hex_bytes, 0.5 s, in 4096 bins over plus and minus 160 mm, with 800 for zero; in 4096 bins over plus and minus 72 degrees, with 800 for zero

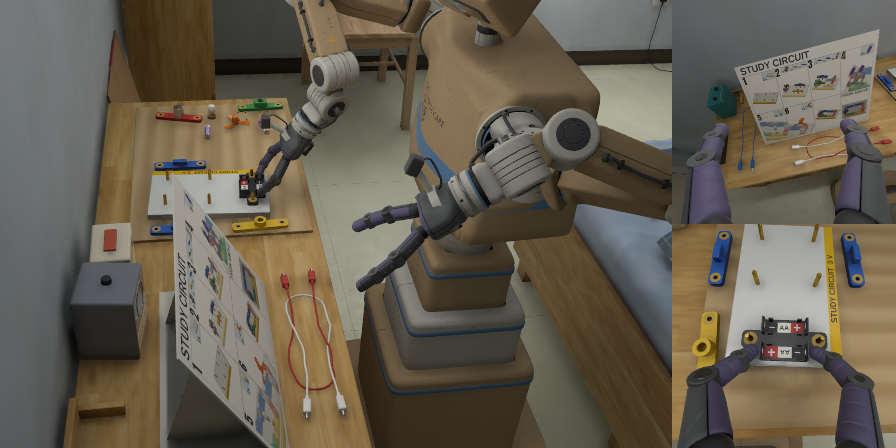R -105 966 1416, -56 83 -7, -11 1 99, 59, tips 0 -38 146, 0 38 146. L 76 690 848, -81 58 -8, -1 12 99, 126, tips 0 75 146, 0 -74 147. Base. Camera 1016, 3 60 80, 100 -5 0

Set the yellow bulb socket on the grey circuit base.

8B76376AE8CA7CC6CE7F78007F180080080C7FF800800800800800800000800800800800800800800800800
